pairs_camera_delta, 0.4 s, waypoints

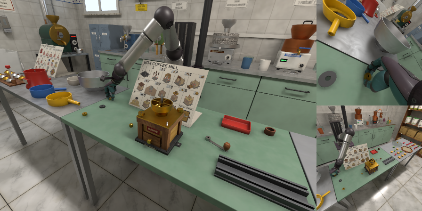R -319 -51 976, -4 89 45, -75 -32 58, 18, tips 14 30 124, 24 62 126, 7 64 125, -9 41 59, -20 39 53. Base. Camera 419, 4 -89 -45

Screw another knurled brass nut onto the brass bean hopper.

position x=+7 y=-28 z=-20 rotation rx=+0.2 ry=-2.2 rz=-1.1 grip=-14 thumb thumb_x=+1 thumb_y=+8 thumb_z=-2 index index_x=-1 index_y=-4 index_z=-1 middle middle_x=+0 middle_y=-3 middle_z=-1 ring ring_x=+0 ring_y=+0 ring_z=+0 little little_x=+1 little_y=+0 little_z=+0 | base forward=+0 left=+0 turn_left=+0.0
